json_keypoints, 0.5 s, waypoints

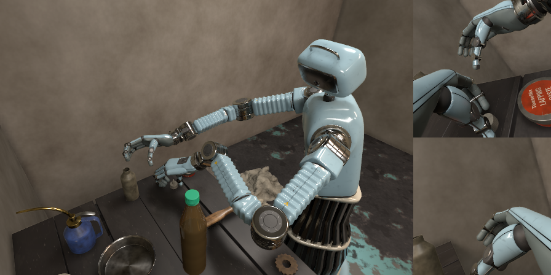R 769 193 77, -3 87 -49, 95 17 25, 78, tips 16 42 127, 25 136 128, 6 136 127, -11 137 122, -27 139 107. L 616 226 26, 0 0 -100, -100 0 0, 42, tips 16 -61 128, 25 -119 127, 6 -121 127, -11 -121 122, -28 -123 106. Camera 322 907 730, 20 -80 -56, -97 -24 1
{"right": {"points": [772.6, 87.9, 135.7, 722.3, 184.3, 65.3, 815.7, 200.9, 89.3], "thumb": [16.0, 41.8, 127.4], "index": [24.7, 136.0, 127.6], "middle": [6.5, 136.3, 127.5], "ring": [-11.2, 136.9, 122.1], "little": [-27.2, 139.5, 106.5]}, "left": {"points": [616.5, 225.3, 145.6, 585.0, 225.7, 25.7, 647.4, 226.0, 25.5], "thumb": [16.2, -61.1, 127.8], "index": [24.5, -118.7, 127.4], "middle": [6.5, -121.3, 127.3], "ring": [-11.0, -120.6, 122.4], "little": [-27.6, -123.1, 106.3]}}

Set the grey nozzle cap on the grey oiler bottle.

{"right": {"points": [772.6, 87.9, 135.7, 722.3, 184.4, 65.3, 815.5, 201.0, 89.3], "thumb": [16.1, 41.4, 127.8], "index": [24.6, 136.0, 127.6], "middle": [6.5, 136.5, 127.5], "ring": [-11.2, 136.6, 122.1]}, "left": {"points": [616.6, 224.7, 138.0, 596.1, 225.1, 18.0, 636.8, 225.3, 17.9], "thumb": [16.1, -70.7, 126.7], "index": [24.6, -108.1, 127.5], "middle": [6.3, -110.6, 127.4], "ring": [-11.0, -110.2, 122.5], "little": [-27.6, -112.4, 106.3]}}
